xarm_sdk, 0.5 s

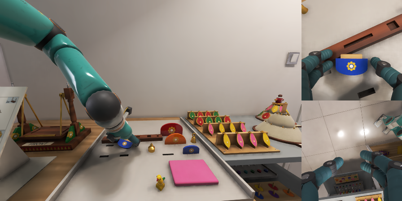R 362 -407 328, 1 1 -100, -65 76 0, 29, tips 0 -24 145, 12 23 146, -12 23 147. L 359 404 43, 45 44 -78, 44 -87 -23, 67, tips 0 42 145, 12 -42 147, -12 -42 147. Base. Head 46 11. Camera 173 67 284, 68 70 -20, 72 -70 0
right.set_servo_cartesian([362.5, -407.2, 327.8, 179.9, 1.0, -139.6])
right.set_gripper_position(198)
right.move_thumb(0.0, -23.7, 145.3)
right.move_index(11.5, 22.7, 146.3)
right.move_middle(-11.5, 22.9, 146.7)
left.set_servo_cartesian([358.9, 403.6, 43.2, -163.3, -35.8, 16.8])
left.set_gripper_position(452)
left.move_thumb(0.0, 42.3, 145.3)
left.move_index(11.5, -41.7, 146.7)
left.move_middle(-11.5, -41.9, 147.0)
base.move(0.0, 0.0, 0.0)
head.move(45.8, 11.5)

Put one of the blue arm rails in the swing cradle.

right.set_servo_cartesian([362.5, -406.9, 327.4, 179.9, 1.0, -139.6])
right.set_gripper_position(201)
right.move_thumb(0.0, -23.9, 145.6)
right.move_index(11.5, 23.0, 146.4)
right.move_middle(-11.5, 23.3, 146.8)
left.set_servo_cartesian([359.6, 405.8, 37.2, -163.4, -36.0, 16.8])
left.set_gripper_position(466)
left.move_thumb(0.0, 43.4, 145.5)
left.move_index(11.5, -42.1, 146.7)
left.move_middle(-11.5, -42.3, 147.0)
base.move(0.1, 0.0, 0.0)
head.move(45.6, 11.5)
